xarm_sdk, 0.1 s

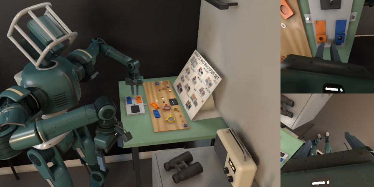R 495 -223 260, 0 0 -100, 0 -100 0, 110. L 225 475 50, 0 0 -100, -96 -29 0, 21. Base. Camera 871 -718 904, -38 75 -54, 90 43 -4
right.set_servo_cartesian([494.6, -222.9, 260.1, -180.0, 0.0, 0.0])
right.set_gripper_position(850)
left.set_servo_cartesian([224.7, 475.1, 49.8, 179.8, -0.1, -73.4])
left.set_gripper_position(160)
base.move(0.0, 0.0, 0.0)

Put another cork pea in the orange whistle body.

right.set_servo_cartesian([494.8, -222.8, 259.9, -180.0, 0.0, 0.0])
left.set_servo_cartesian([264.3, 524.6, 49.6, 179.8, 0.0, -73.4])
base.move(0.0, 0.2, 0.0)
